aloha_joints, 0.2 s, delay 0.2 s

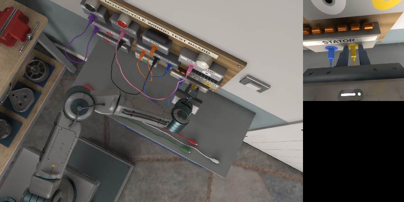R joints -8 69 -68 94 123 65 -99, 693 -307 123, 75 -3 -66, -3 -100 2, 23. Torso joints 615. Base. Camera 397 -257 1335, 14 7 -99, 45 -89 0
[-0.140, 1.206, -1.190, 1.642, 2.141, 1.138, -1.734, 0.21, 0.615, 0.000, 0.000, 0.000]

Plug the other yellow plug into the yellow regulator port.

[-0.152, 1.175, -1.206, 1.720, 2.133, 1.182, -1.785, 0.21, 0.615, 0.000, 0.000, -0.001]
